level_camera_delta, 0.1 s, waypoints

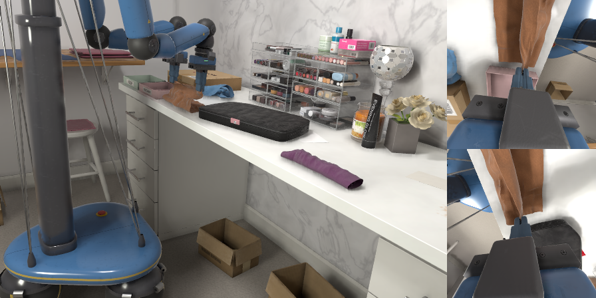R -75 285 1547, -5 100 -4, 83 6 56, 2. L -199 286 1714, -6 100 -4, -83 -7 -55, 3. Base. Camera 1126, 2 32 95, 100 -6 0

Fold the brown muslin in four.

R514518510497499504501 L512518510497499504501 B500500500
